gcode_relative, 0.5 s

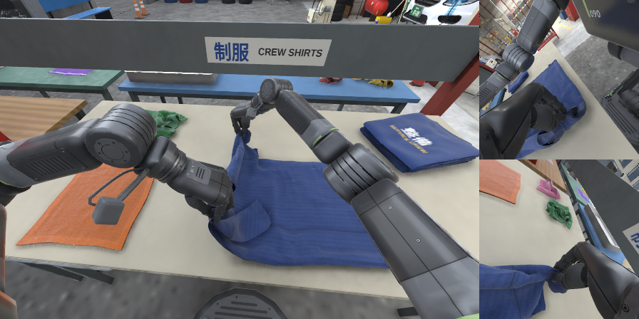R 653 54 904, 3 3 -100, 48 87 4, 0, tips 15 37 126, 21 53 126, 5 52 126, -12 48 122, -28 49 109. L 278 77 991, 0 -3 -100, 1 100 -3, 0, tips 14 -40 124, 23 -51 126, 3 -51 126, -13 -48 121, -27 -49 109. Base. Head 5 44. Camera 106 9 1353, 67 6 -74, 9 -100 0

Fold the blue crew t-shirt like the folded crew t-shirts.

T1 G91 G1 X3.3 Y14.8 Z-16.6 A3.1 B-1.9 C-5.9 S0.0
T2 G91 G1 X1.0 Y43.3 Z-40.3 A-2.5 B0.2 C-0.1 S0.0
